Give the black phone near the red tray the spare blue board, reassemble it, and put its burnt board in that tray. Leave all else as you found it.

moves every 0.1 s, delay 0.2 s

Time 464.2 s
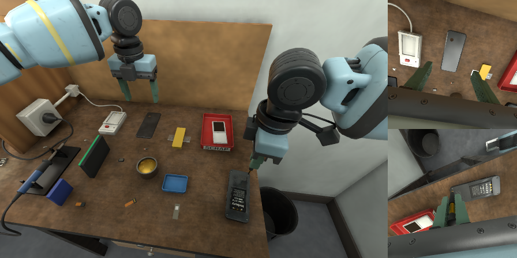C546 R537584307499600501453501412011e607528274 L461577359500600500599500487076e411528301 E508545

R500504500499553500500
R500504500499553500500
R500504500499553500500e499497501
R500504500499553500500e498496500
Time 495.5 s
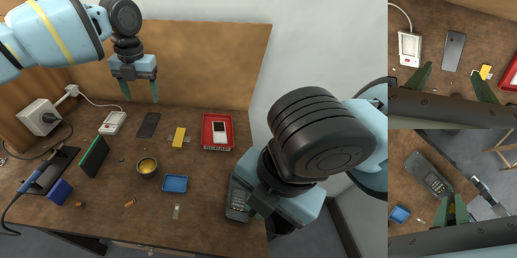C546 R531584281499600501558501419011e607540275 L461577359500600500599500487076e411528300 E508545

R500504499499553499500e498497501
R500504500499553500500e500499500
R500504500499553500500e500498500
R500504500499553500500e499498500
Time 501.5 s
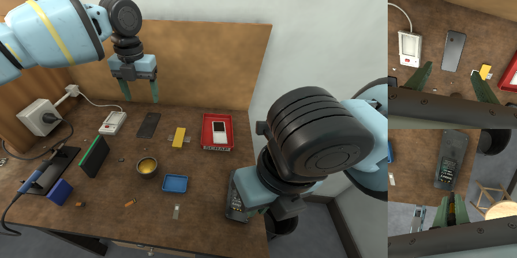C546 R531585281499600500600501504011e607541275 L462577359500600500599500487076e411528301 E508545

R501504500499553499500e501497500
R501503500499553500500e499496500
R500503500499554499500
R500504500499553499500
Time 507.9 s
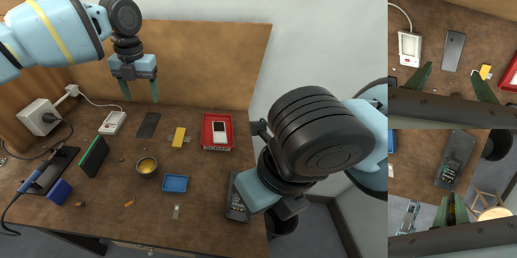C546 R531585281499600500598501519011e607541275 L462576359500600500599500487076e411528301 E508545

R501504499499551500500
R501504500499550500500
R500504500499550499500
R500504500499551499500e498497501
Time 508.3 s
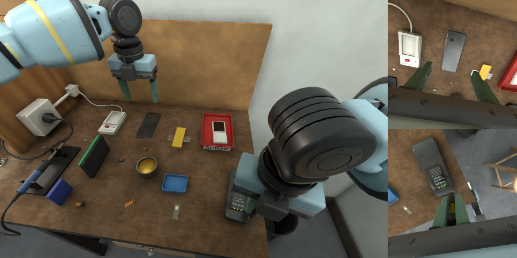C546 R531585281499600501584501446011e607540275 L461577359500600500599500487076e411528300 E508545

R500504499499551500500e502496499
R501503499499547500500
R501497500499529500500
R500492500
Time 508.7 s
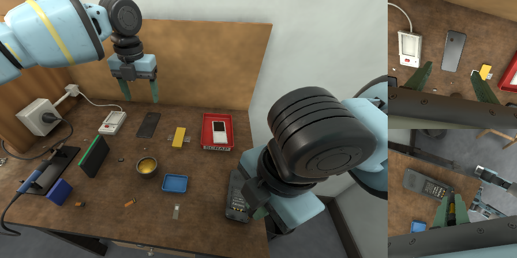C546 R531585281499600501525501403011e607538275 L461576359500600500599500487076e411528300 E508545

R500492500500502500500
hold
hold
hold
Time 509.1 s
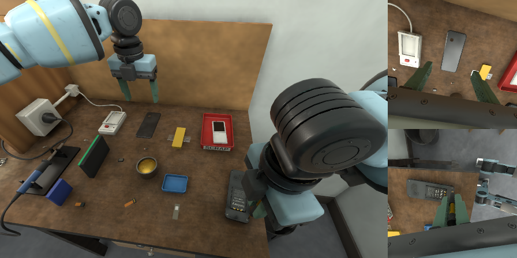C546 R531582280499600500516500401011e607537275 L461577359500600500599500487076e411528300 E508545

R489500503500492500500
R478499506500484500500
R474499507500481500500
R476500506501479500500
R486500504501467500500e486499507
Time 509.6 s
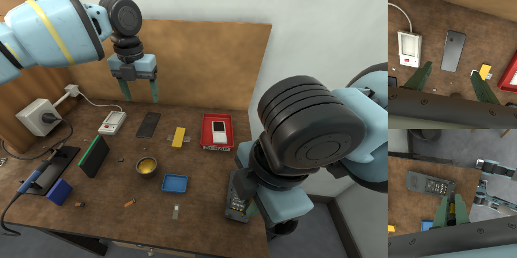C546 R525582282499600500531500405011e600537279 L461577359500600500599500487076e411528300 E508545

R496500501501454500500
R500499500501449501500
R500500500500448501500
R500500500500447500500
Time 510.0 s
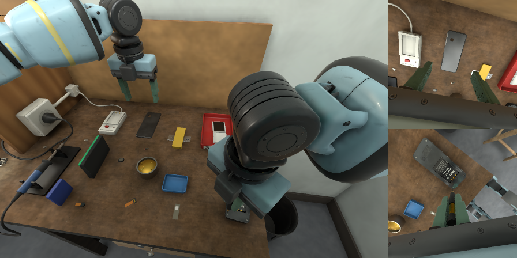C546 R520582283500600500577501437011e596538281 L461577359500600500599500487076e411528300 E508545

R500500500501447500500e500502500
R500500500501447500500
R500500500501448500500
R500500500500447500500
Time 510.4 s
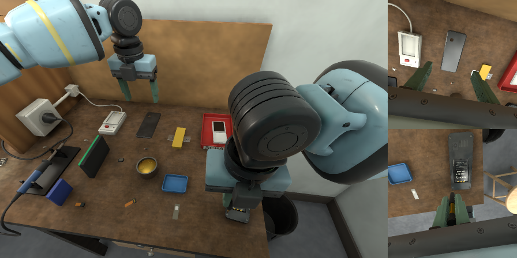C546 R520582284499600500599500512011e596540281 L462577359500600500599500487076e411528300 E508545

R500500500500447500500e499502501
R500500500501447501500
R500500499501451501500
R500500500500470500500
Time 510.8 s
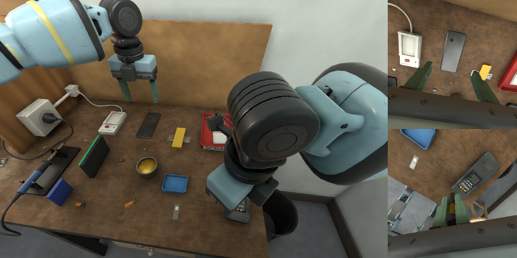C546 R520581283500600500560500580011e595542281 L461576358500600500599500487076e411528300 E508545

hold
R500500500500498500500
hold
hold
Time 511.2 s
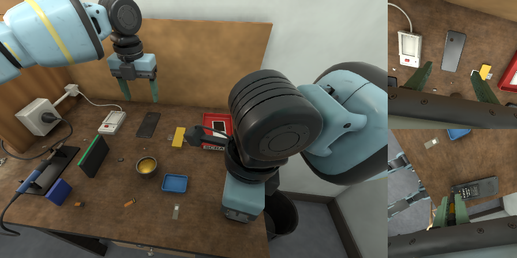C546 R520581283500600500527500596011e595542281 L461576358500600500599500487076e411528300 E508545

R500506501
R501512501500504500500
R501509500500523500500
R502504499499542500500e503497498
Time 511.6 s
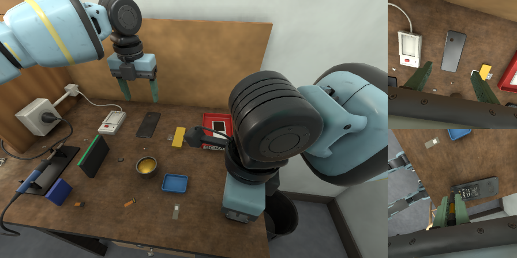C546 R520583284499600500528500596011e596544281 L461576358500600500599500487076e411528300 E508545

R502504500499551499500
R502504499499553499500
R501504499499553500500
R501504500499553500500
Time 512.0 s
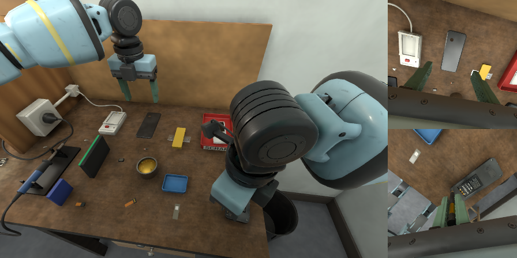C546 R520585284499600501578500562011e596543281 L462577359500600500599500487076e411528301 E508545

R501504500499553500500e500497500
R501504499499554499500e501496500
R501504499499554499500e500498500
R501504499499553500500e501499499
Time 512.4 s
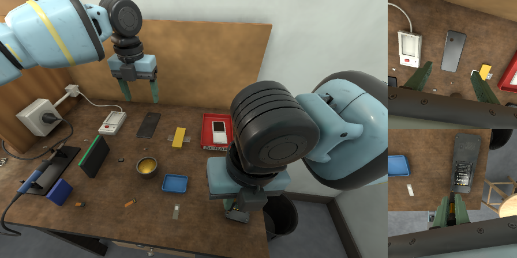C546 R521584284499600501599501487011e597542281 L461576359500600500599500487076e411528300 E508545

R501504500499553500500e502499499
R500504500498553499500e499498501
R500504500498553499500
R500504499499553500500
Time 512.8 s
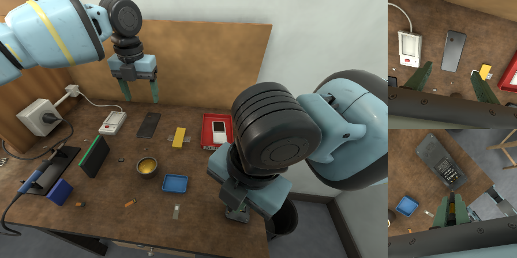C546 R521585284499600501559501420011e597541281 L461577359500600500599500487076e411528301 E508545

R501504499500554500500
R500504500499554500500
R500504500499553499500e500496500
R500504500499553499500e500495500
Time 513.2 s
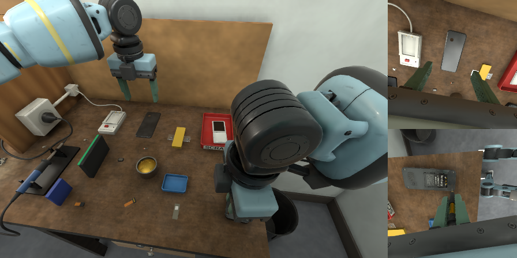C546 R521584283499600501483501401011e597540281 L461576358500600500599500487076e411528300 E508545

R500504500499553500500e499498500
R500504500499553500500e500499500
R500504501499553500500e501496499
R500504501499553500500
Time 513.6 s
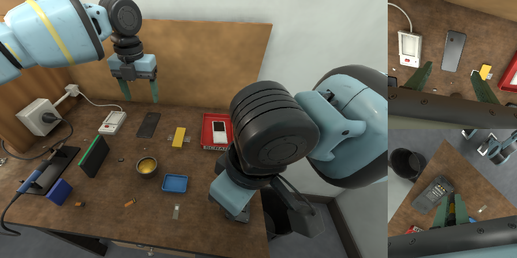C546 R520584283499600500418500443011e597537281 L461576358500600500599500487076e411528300 E508545

R500504501499554500500
R501504501500554499500
R501504501500553499500
R501504500499553499500e500496500
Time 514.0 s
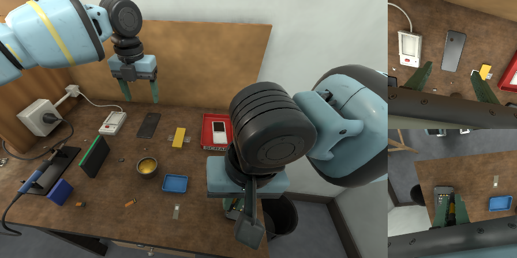C546 R520585283499600500402499520011e597537281 L461577359500600500599500487076e411528301 E508545

R501504500499553500500e502494499
R501503500499549500500
R501497500499531499500
R501492500500508499500
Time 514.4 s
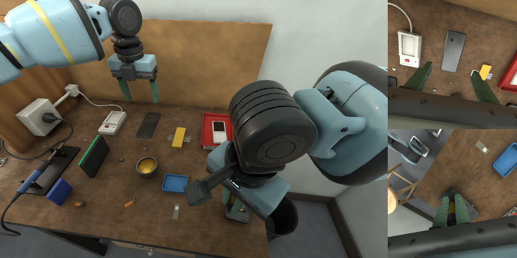C546 R520584283499600500445499584011e597534280 L462577359500600500599500487076e411528300 E508545

R500492500501480500500
R500497500500458500500
R500500500500449500500
R500500500500448500500e499504501
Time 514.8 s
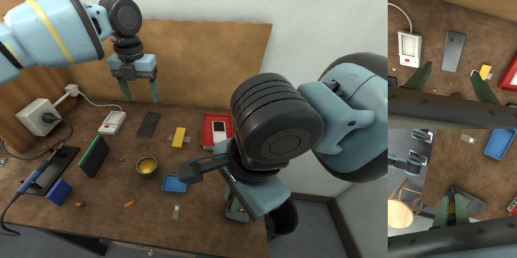C546 R520582283499600501441499581011e597534280 L461576359500600500599500487076e411528300 E508545

R500500500501448500500
R500500500501448500500
R500500500500447500500
R500500500500447500500e500503500
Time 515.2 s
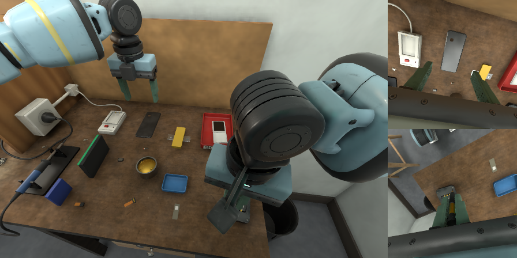C546 R520581283500600501401500515011e597536280 L461576358500600500599500487076e411528300 E508545

R500500500500448500500
R500500500500448500500
R500500500501448500500
R500500500501447501500e500503500
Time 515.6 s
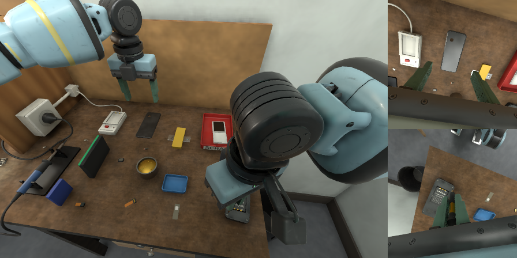C546 R520582283500600500421500439011e596539281 L461577359500600500599500487076e411528300 E508545

R500500500500447500500
R500500500500448500500
R500500500501447500500
R500500500501447500500e500502500
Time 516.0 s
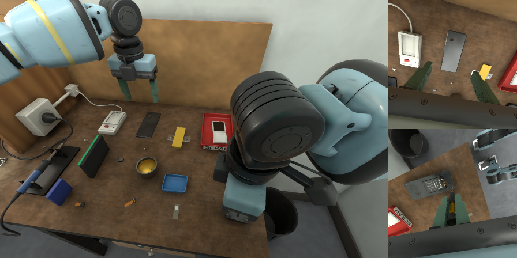C546 R520582283500600500489500401011e596540281 L461576359500600500599500487076e411528300 E508545

R500500500500448500500
R500500500500448500500
R500500500501447501500
R500500500501447501500e500499500
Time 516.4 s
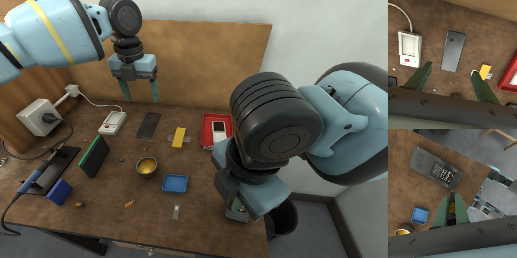C546 R521582284500600500564500423011e596542281 L461577359500600500599500487076e411528300 E508545

R500500500501448500500e503486499
R500500500500448500500
R500500500500447500500
R500501500500447500500e501502500
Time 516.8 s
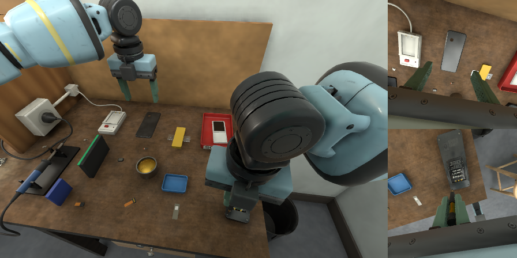C546 R520582283500600501600500493011e596540281 L461576359500600500599500487076e411528300 E508545

R500500500501448501500
R500499500501448501500
R500500500500447500500
R500500500500451500500
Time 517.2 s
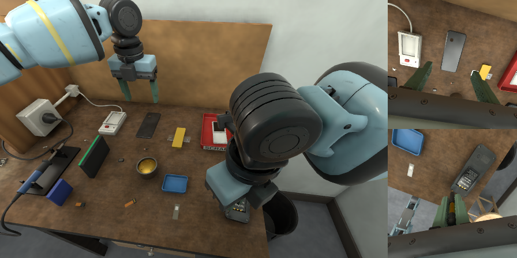C546 R520582283499600500574500567011e596542281 L462577359500600500599500487076e411528300 E508545

R500500500501470500500
R500500500501490500500
hold
hold
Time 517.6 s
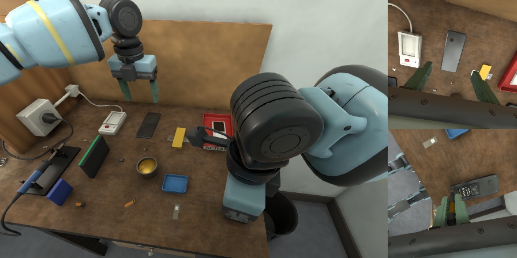C546 R520582283500600501527500596011e596543281 L461577359500600500599500487076e411528300 E508545

R500507500
R500512500500503500500
R501509500499522500500e503502499
R501505500499542500500e503498499
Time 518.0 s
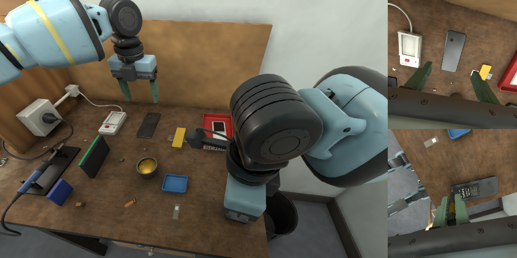C546 R520584284499600501527500596011e596545281 L462577359500600500599500487076e411528300 E508545

R501505500499551499500e501499500
R501505500499553499500
R501505500499553499500
R501505499499553500500
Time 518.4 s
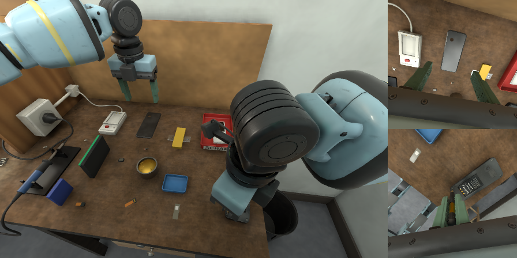C546 R520584284499600500578500563011e596543281 L461577359500600500599500487076e411528301 E508545

R501505499499554499500e500498500
R501505500499553499500e501496500
R501505500499553499500e500498500
R501505500499554499500e501500500
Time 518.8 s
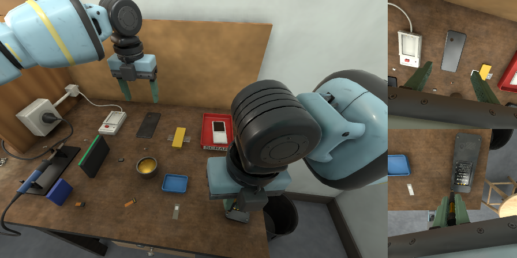C546 R520584283499600501599501488011e597541281 L461576359500600500599500487076e411528300 E508545

R501505499499554499500e500499500
R501505499499553499500e500499500
R501505500499553500500e501499499
R501505500499553500500e501499499
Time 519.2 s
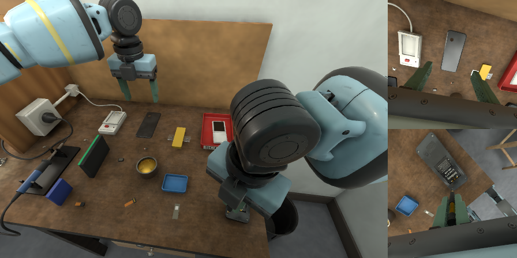C546 R520584283499600501560501420011e597540281 L461576359500600500599500487076e411528300 E508545

R500505500499553499500e499499501
R500505500499553499500e499499501
R500505500499553500500e499500500
R501505500499554500500e502499499
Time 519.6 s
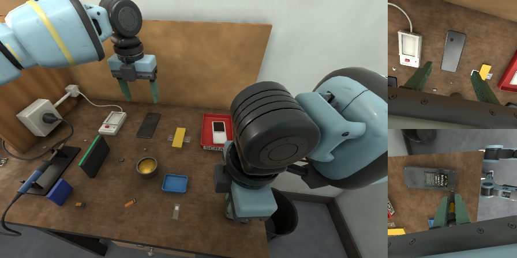C546 R520584283500600501485501401011e597538281 L461576359500600500599500487076e411528301 E508545

R501505500499554500500e502498499
R500505500499553500500
R500505500499553500500
R500505500499553500500
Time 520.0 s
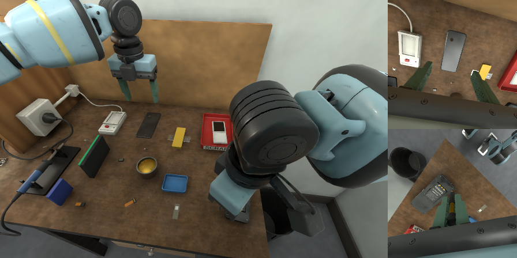C546 R520584284499600501418500443011e597538281 L461577359500600500599500487076e411528301 E508545

R501505500499553500500e502497499
R501505500499553500500e502495499
R501505500499554500500
R500505501499554500500
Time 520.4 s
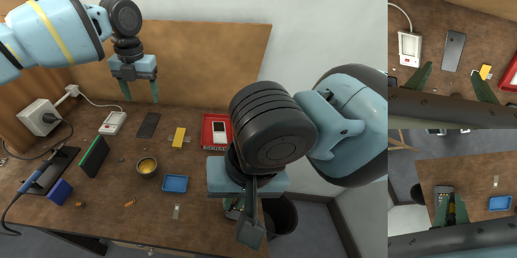C546 R520584284499600501402499519011e597536280 L461577359500600500599500487076e411528301 E508545

R501505500499553499500
R501504500499549499500
R501499500499531500500e500494499
R501493500500508500500
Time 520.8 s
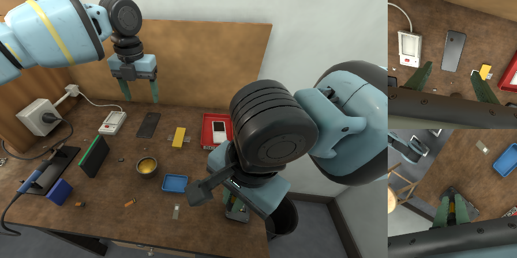C546 R520584284500600500445499583011e597535280 L462577359500600500599500487076e411528301 E508545

R500493500501480500500
R499496500500458500500
R500500500500450500500
R500500500500448500500
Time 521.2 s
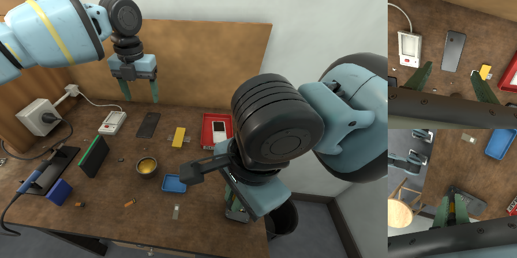C546 R520582283499600501440499580011e597534280 L461577359500600500599500487076e411528300 E508545

R500500500501448500500e501502500
R500500500501448500500
R500500500500447500500
R500500500500447500500
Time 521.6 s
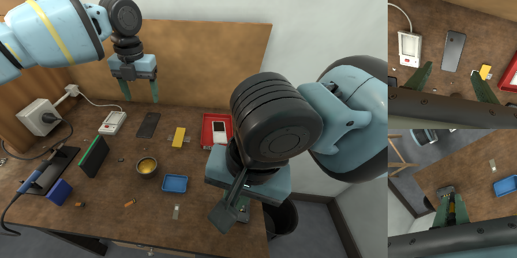C546 R520582284500600501401500514011e597536280 L461577359500600500599500487076e411528300 E508545

R500500500500448500500
R500500500501448500500
R500500500501448500500e501501500
R500500500500447500500
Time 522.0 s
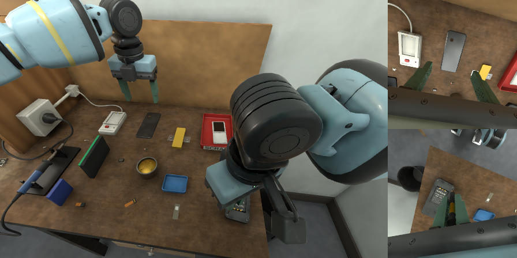C546 R520582283500600500421500439011e596539281 L461577359500600500599500487076e411528300 E508545

R500500500500447500500
R500500500500448501500
R500500500501448501500
R500500500501447500500
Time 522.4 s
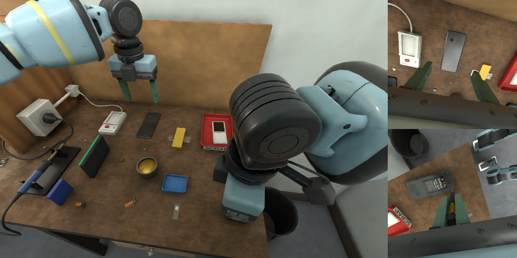C546 R520582284500600500490500401011e596541281 L462577359500600500599500487076e411528300 E508545

R500500500501447500500e498502501
R500500500501448500500
R500500500501448500500
R500500500500447500500e499502500
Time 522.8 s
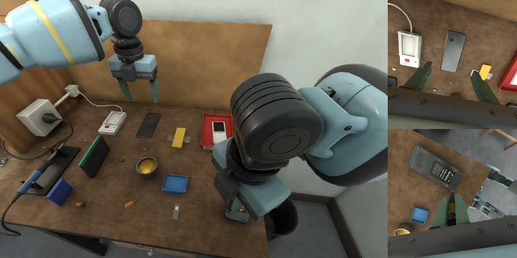C546 R521582283500600500564501424011e596542281 L461577359500600500599500487076e411528300 E508545

R500500500500447500500e502491499
R500500500501448500500e502488499
R500500500501448501500
R500500500500447500500e502501500
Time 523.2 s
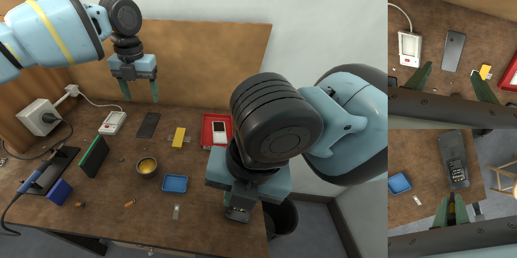C546 R520582284500600500600500493011e596540281 L461577359500600500599500487076e411528300 E508545

R500500500500447500500
R500500500500448500500
R500500500501448500500
R500500500501451501500
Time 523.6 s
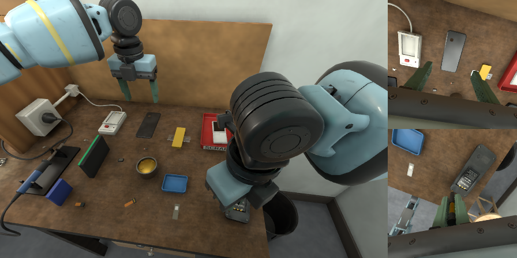C546 R520582283500600500574500567011e596541281 L461577359500600500599500487076e411528300 E508545

R500500500500470500500e501500500
R500500500500490500500
R500500500500498500500
hold
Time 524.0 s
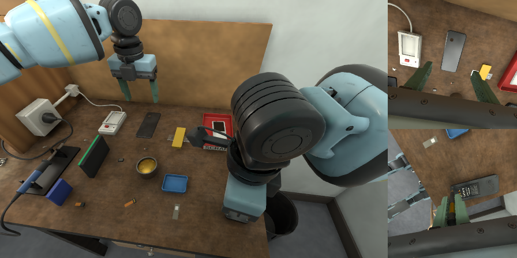C546 R520582283500600500526500596011e596542281 L461577359500600500599500487076e411528300 E508545

hold
R500506501
R500512501500504500500
R500509500500522500500
